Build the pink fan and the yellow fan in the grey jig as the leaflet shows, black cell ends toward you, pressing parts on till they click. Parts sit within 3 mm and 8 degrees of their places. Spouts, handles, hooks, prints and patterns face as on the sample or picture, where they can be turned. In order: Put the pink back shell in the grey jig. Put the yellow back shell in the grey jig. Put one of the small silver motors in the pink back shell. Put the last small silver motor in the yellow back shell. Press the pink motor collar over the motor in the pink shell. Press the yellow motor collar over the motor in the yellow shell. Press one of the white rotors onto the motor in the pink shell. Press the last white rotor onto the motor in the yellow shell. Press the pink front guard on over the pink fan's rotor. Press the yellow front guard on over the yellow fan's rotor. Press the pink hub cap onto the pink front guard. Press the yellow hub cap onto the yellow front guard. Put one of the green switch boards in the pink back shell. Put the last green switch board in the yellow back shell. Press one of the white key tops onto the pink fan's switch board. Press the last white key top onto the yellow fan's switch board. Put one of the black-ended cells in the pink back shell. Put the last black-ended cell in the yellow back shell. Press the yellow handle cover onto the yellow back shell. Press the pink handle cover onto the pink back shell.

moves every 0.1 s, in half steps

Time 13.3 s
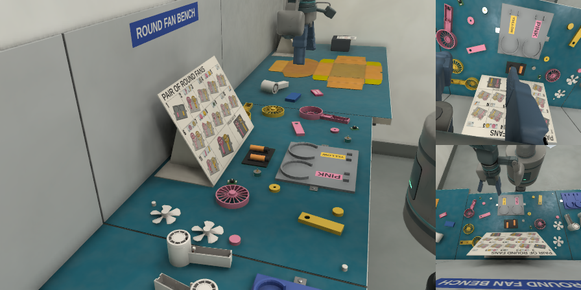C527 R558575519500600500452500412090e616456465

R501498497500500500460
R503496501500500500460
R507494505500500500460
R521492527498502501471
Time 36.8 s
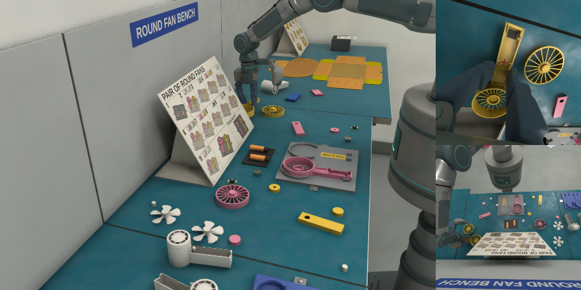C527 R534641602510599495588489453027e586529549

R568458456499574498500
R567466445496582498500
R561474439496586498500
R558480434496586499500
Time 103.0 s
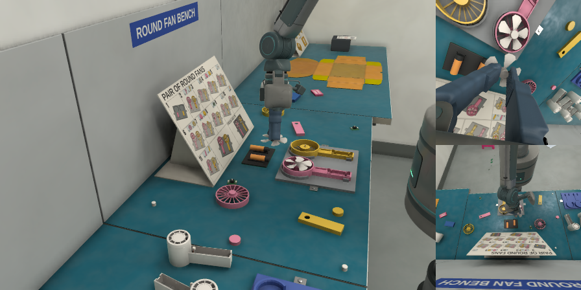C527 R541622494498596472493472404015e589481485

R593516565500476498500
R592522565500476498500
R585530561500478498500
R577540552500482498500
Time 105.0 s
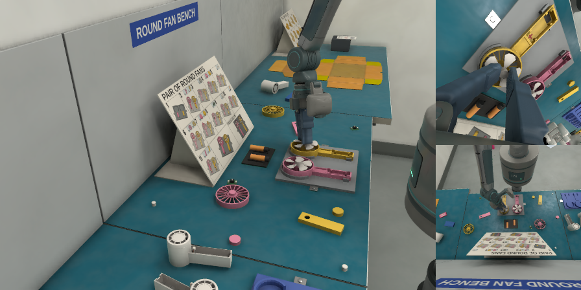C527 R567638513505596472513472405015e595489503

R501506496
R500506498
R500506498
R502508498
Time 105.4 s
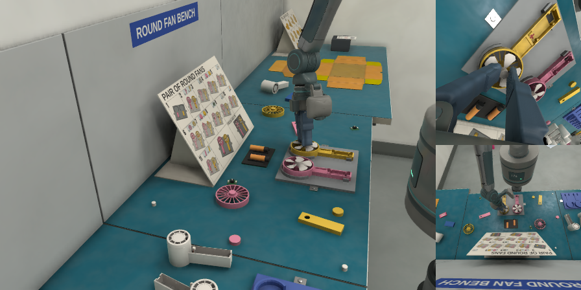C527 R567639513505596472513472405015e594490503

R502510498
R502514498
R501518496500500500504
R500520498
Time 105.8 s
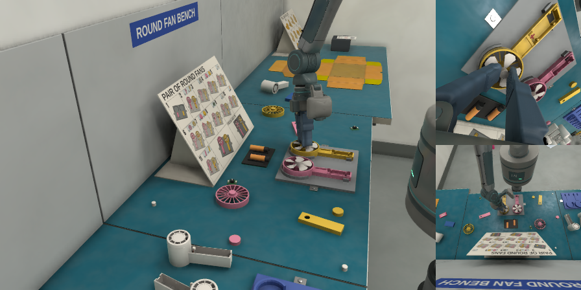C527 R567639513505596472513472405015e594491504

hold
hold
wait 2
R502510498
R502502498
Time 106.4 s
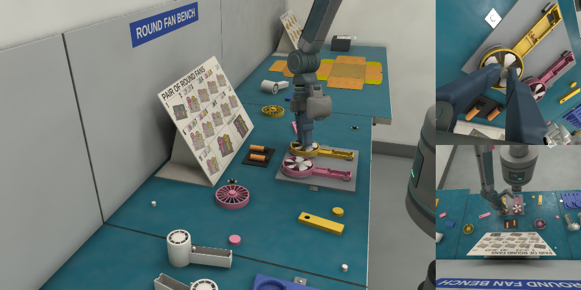C527 R567639513505596472513471405015e594491504

R502500498
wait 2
R500498498
R500496498
hold
R502496498
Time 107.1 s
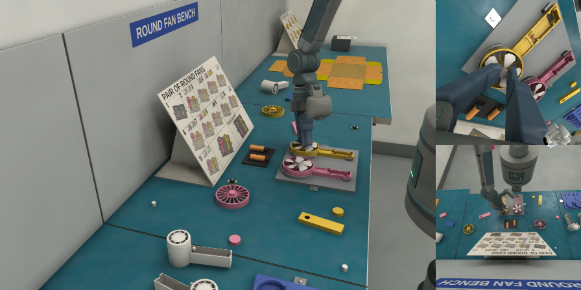C527 R567639513505596472513471405016e594490504

R502496498500500500510
R502496498500500500503
R500494498
R500488500
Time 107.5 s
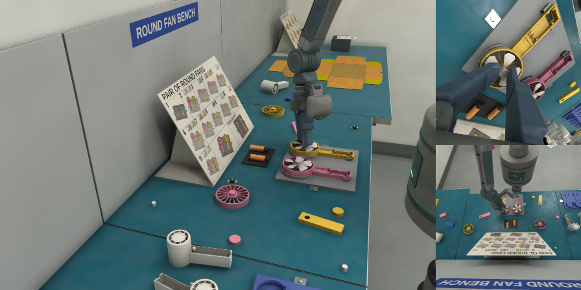C527 R567638513505596472513471405019e595490503

R497476495
R490460486
R473454468502502500500
R446456443502504500500
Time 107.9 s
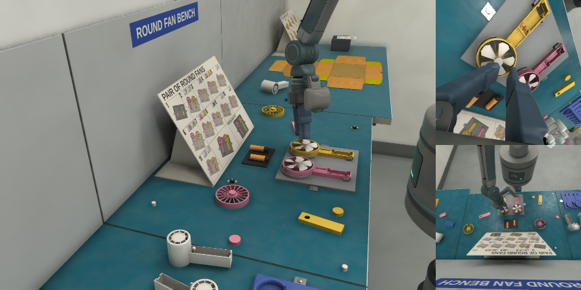C527 R563631509505596473513472405019e595485499

R428466427502504500540
R420476421502504500540
R420484419502504502540
R419488420502504502539
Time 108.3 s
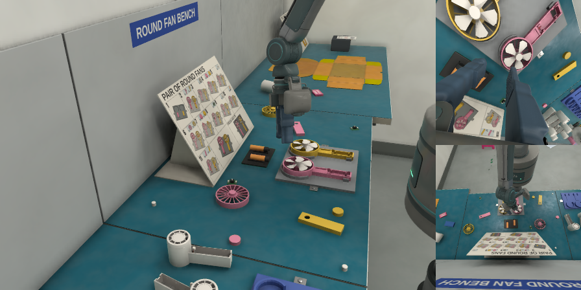C527 R546626493504597474510474404055e589482486

R419494420502504502500
R418498419502506502500
R418504419502506502500
R419508421502504502500
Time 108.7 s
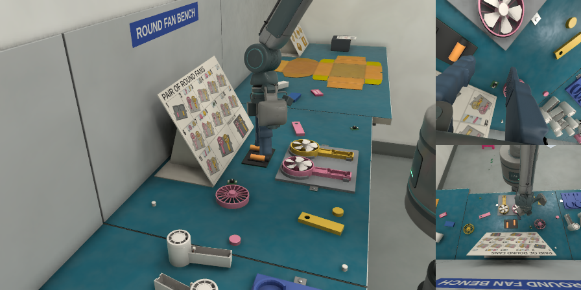C527 R531626478503597476507476403061e581485474

R420512422502504502500
R421518422502504502500
R427528427500504504500
R436540436500504504500
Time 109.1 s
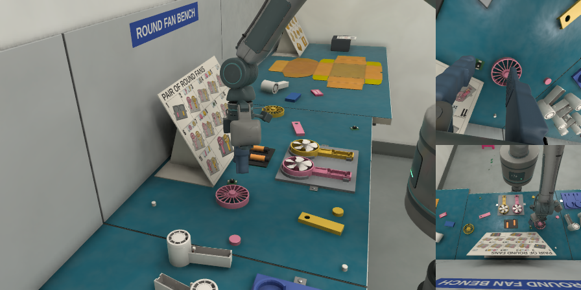C527 R513632460502597478504478403061e572493464

R454542454
R477532477500502502500
R494518496
R502506502
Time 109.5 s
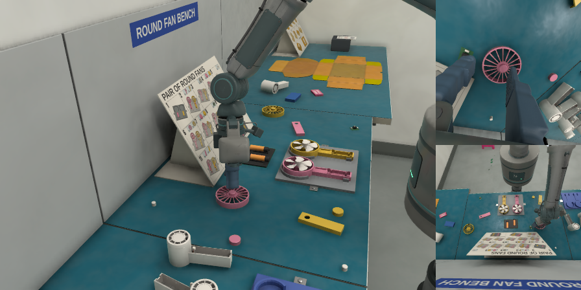C527 R508638455501598478503478402061e567500460

hold
hold
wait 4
R502502498
R502510494
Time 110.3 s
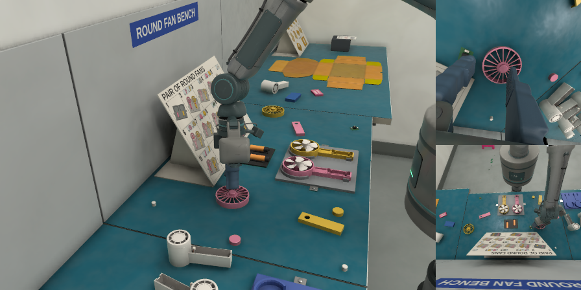C527 R508639455501598478503478403061e567500460

R502518492
R502522496
R502520498
R502512500
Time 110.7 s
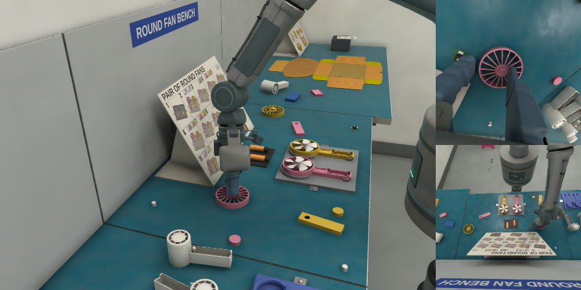C527 R508643454501598478503478403061e565504460

hold
R502498500
hold
hold
R502498502500500500487
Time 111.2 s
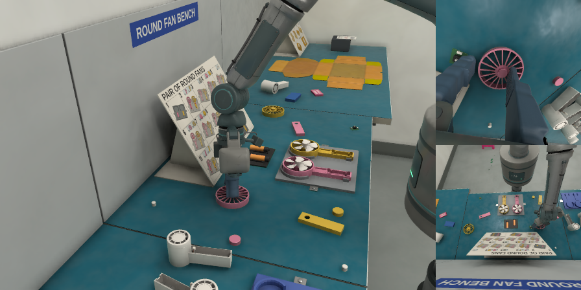C527 R508644454501598478503478403061e565504460

hold
hold
R504496500
hold
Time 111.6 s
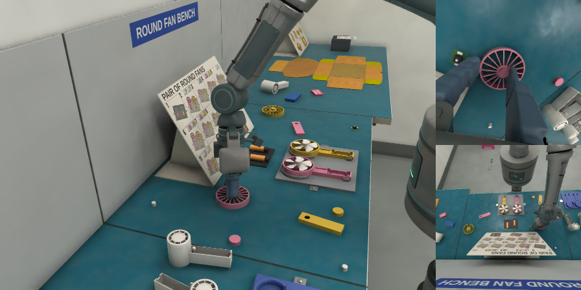C527 R508644454501598478503478402053e565504460

hold
R502498500500500500492
hold
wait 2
R502494500
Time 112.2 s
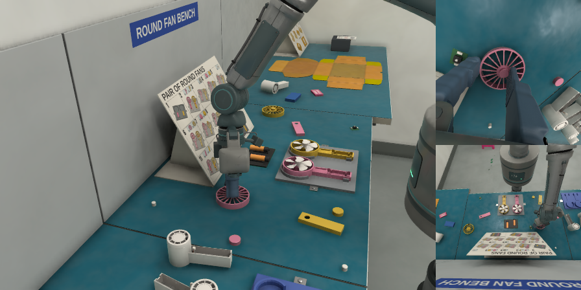C527 R508644454501598478503478402052e565504460

R502488500
R508474504500498500500
R518454509500494500500
R535442521500488500500
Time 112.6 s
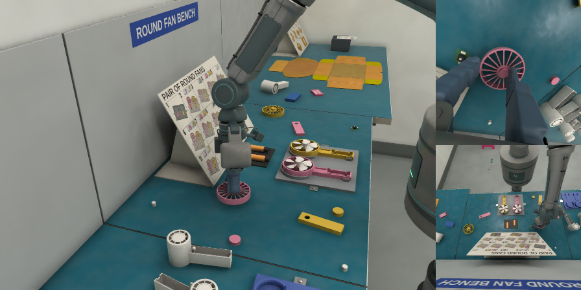C527 R509639454501598478505478403052e567500460

R560444537500480500500
R578456548500472500500
R586468553500470498500
R590480555500470498500
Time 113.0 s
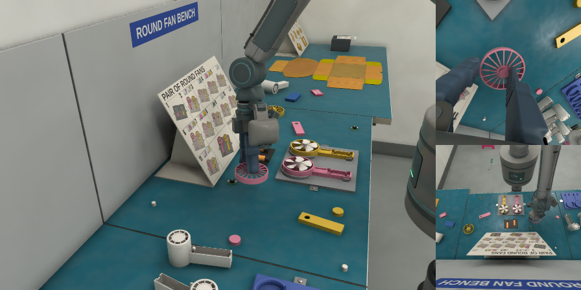C527 R523630463504598479522478405052e575489465

R592486556500468498500
R592490556501468498500
R592494556501470496500
R589498555501472498500
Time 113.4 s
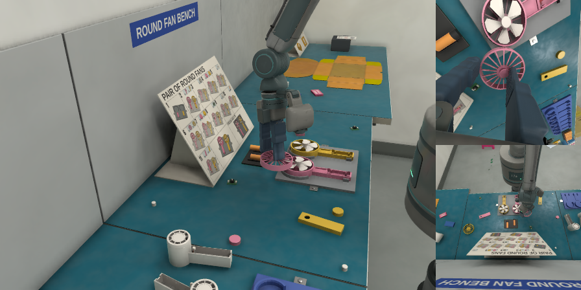C527 R539628474509597479540478411052e582483472

R585504553501474498500
R572506544501480498500
R549506530501488498500
R528504516
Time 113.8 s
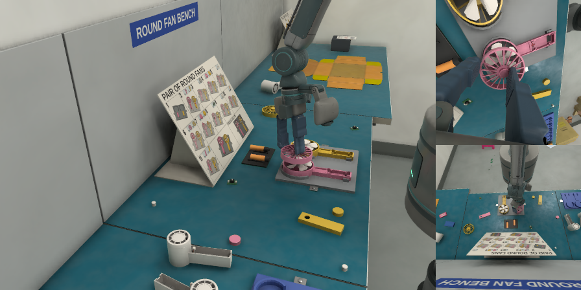C527 R556629484513597481554477419052e587480479

R513502506
R504500501501500498500
hold
hold
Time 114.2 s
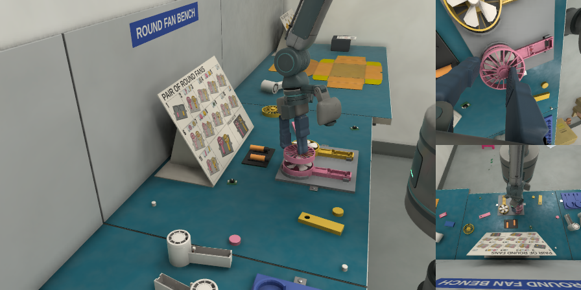C527 R558630485514597482555477419052e587481479

hold
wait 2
R502504501
R502512501499500502500
R502518501
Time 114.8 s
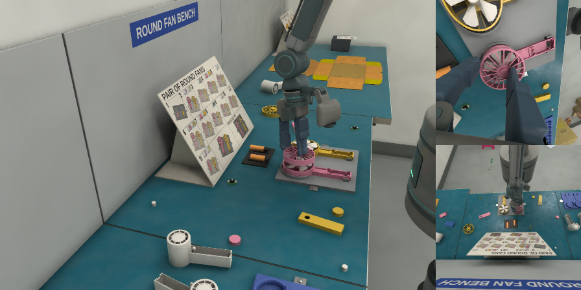C527 R558632485513597481555477420052e586482480

R501516498
R501510498
R501506498
R503504499
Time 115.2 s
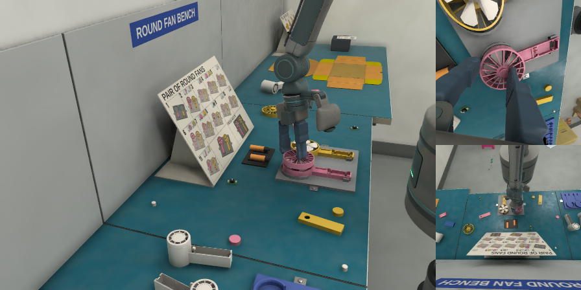C527 R557634485513597481555477420052e585484481

R503504499
R503506499
R501506498
R501508498
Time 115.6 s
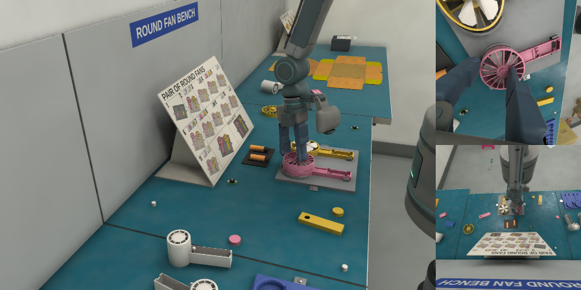C527 R558636485513597481555477420052e584485481

R501508498
R503512499
R503514499
R503520499
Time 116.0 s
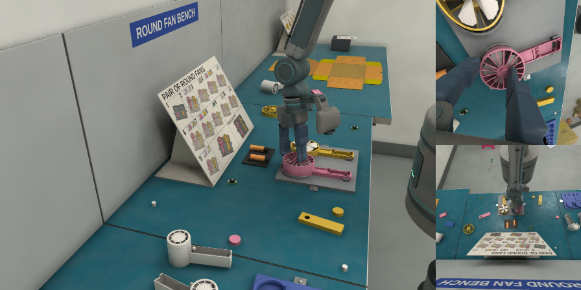C527 R558636485513597481555477419052e583485481

R503524499
R503524499500498500500
hold
hold
R503512499
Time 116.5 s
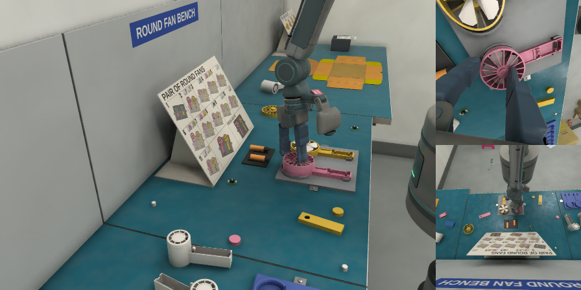C527 R558636485512598482555478420052e583485481

R503502499
R502500501
hold
R503500500
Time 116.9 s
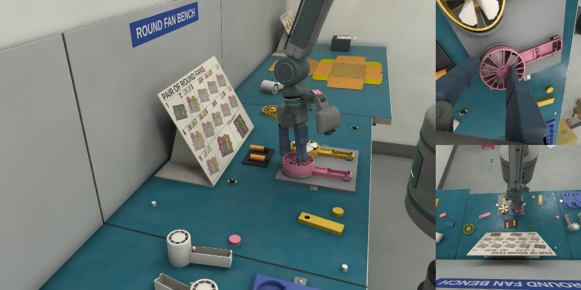C527 R558636485513597482555478420052e584485481

hold
R503500500500500500510
R502500501500500500505
hold
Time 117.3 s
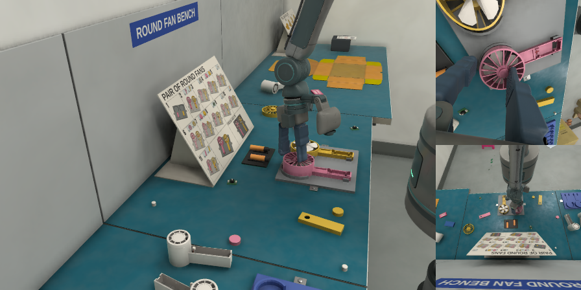C527 R558636485513598482555478420057e584485481

hold
R502498501
R502492501
R500482503
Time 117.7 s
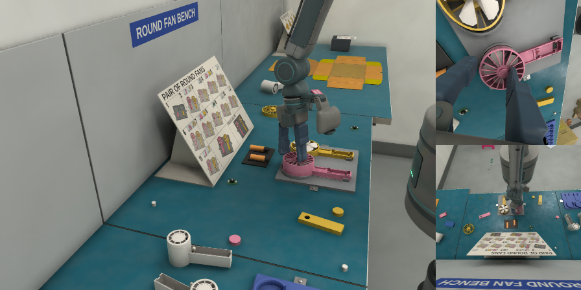C527 R558636485513597482555478420057e584485481

R501460508500504500500
R502438518500510500500
R501432542500522500500
R498438565500532500503
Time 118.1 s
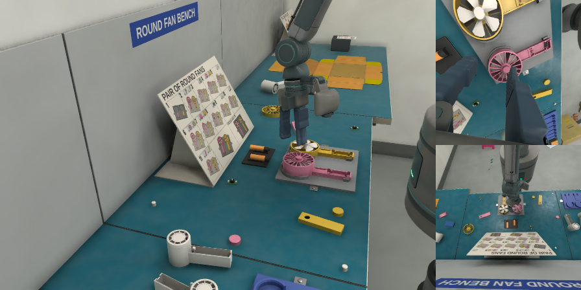C527 R557624492511598481546478414057e590478481

R496452581500538500500
R496464583500538500500
R496474583500538500500
R496480581500540500500
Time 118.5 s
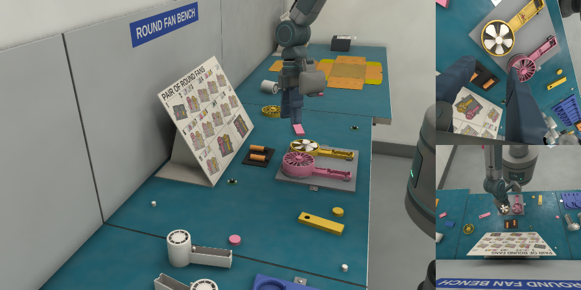C527 R556617509505597478520477405060e598476489

R498484582500540500500
R498486583502538500500
R496488582502538500500
R495490580502540500500
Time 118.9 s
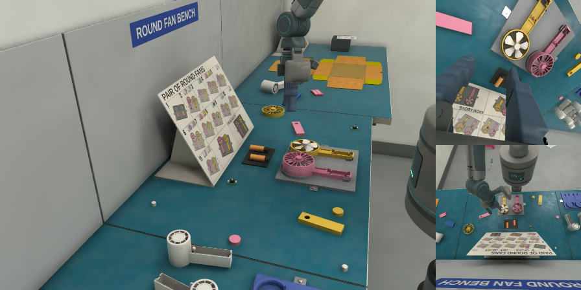C527 R555614527498597477492477403060e601478497

R495494580500540502500
R497496581500538502500
R497498582502538500500
R497500582502540499500
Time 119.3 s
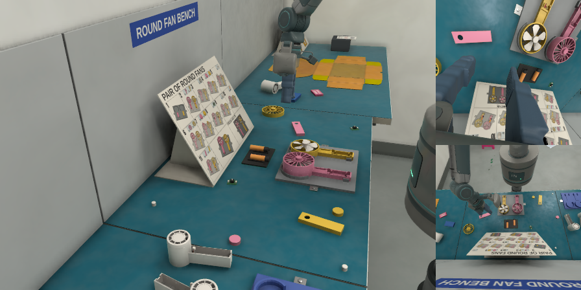C527 R554614545492597479465477409060e604483506

R495502580502540499500
R495504580503538501500
R495506581501538502500
R496508582501540502500
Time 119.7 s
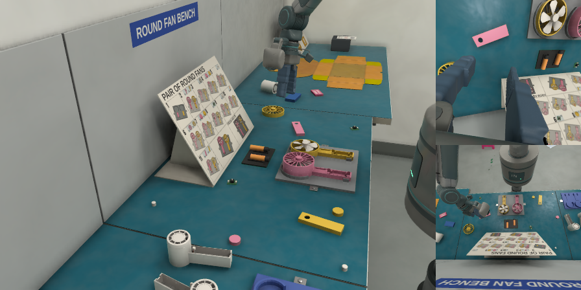C527 R553616562486597482440477423060e606490514

R496512581503540500500
R497514581503538500500
R497518581501538501500
R497524581501540501500
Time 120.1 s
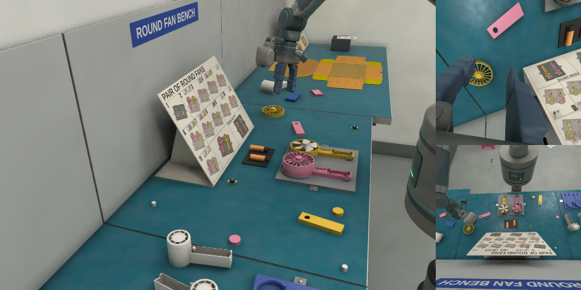C527 R552620580482597486421477443060e607500522

R497532582502540501500
R494540580503538499500
R497556574503534499500
R496566563502530501500
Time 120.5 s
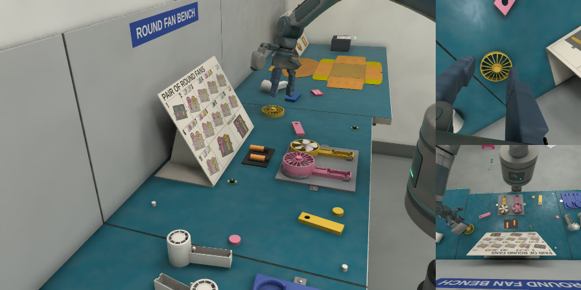C527 R551628595480598491409478464060e607517529

R497558538502520501500
R499540515
R500518500
R501504496502500501500
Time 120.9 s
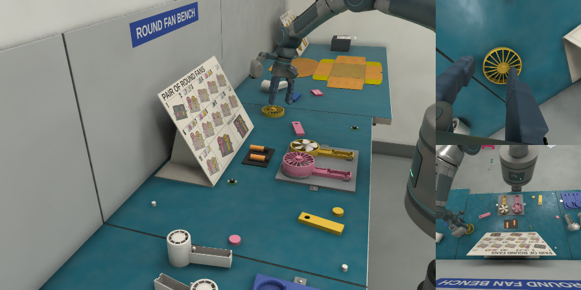C527 R551638600479598493407478472060e607528532

hold
hold
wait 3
R499504498
R492514498
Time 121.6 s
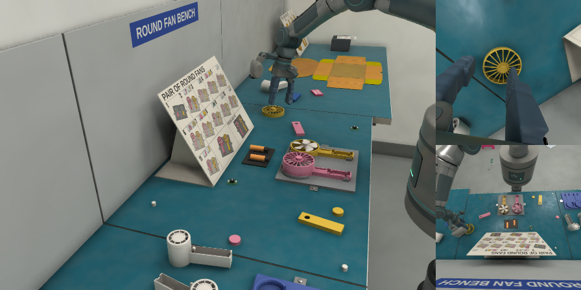C527 R550638600479598494407478472060e607528532

R490522497
R495522496
R501518496
R501510496
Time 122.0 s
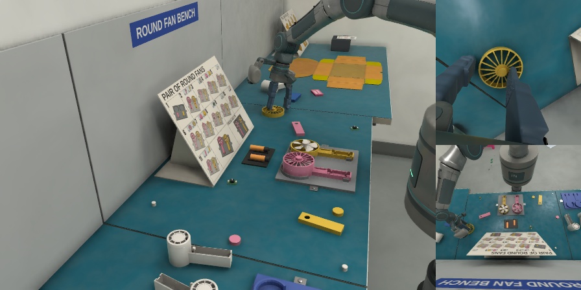C527 R549643600479598494407478472060e606533533

R501504496
hold
hold
hold
R501496498500500500487
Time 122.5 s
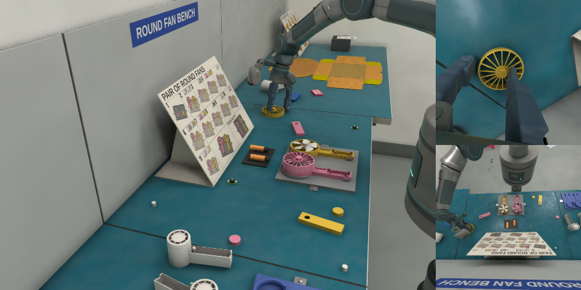C527 R549644600479598494407478472060e605533533

hold
hold
hold
hold
hold
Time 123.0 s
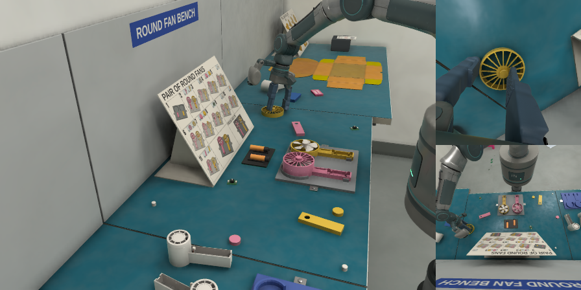C527 R549644600479598493407478472053e605534533

R503496497500500500492
hold
hold
hold
R501494496
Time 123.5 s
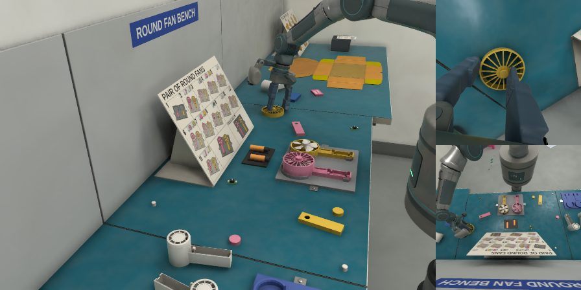C527 R549644600479598493407478472053e606534533

R501488496
R499474491
R498456480
R495446456500498500500
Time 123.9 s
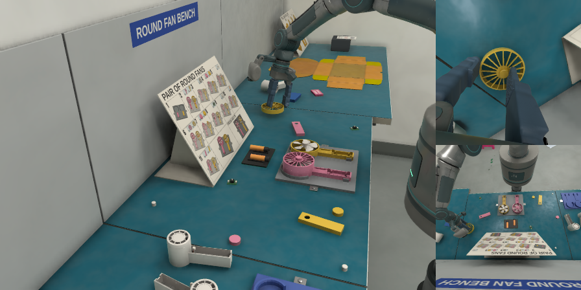C527 R549638598479598494407478472053e605528532

R491448428500496500500
R486458405500496500500
R484468398498496499500
R486476396498494499500
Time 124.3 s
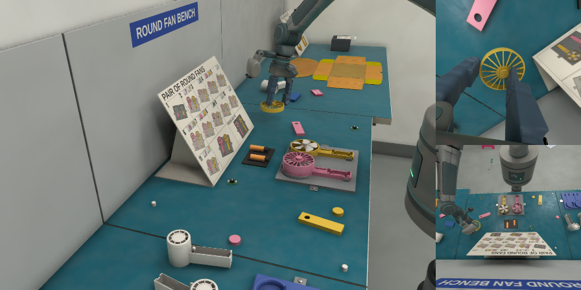C527 R546631579479598493408478469053e603509524

R486482396
R484486395498496499500
R482490394498494499500
R483492394
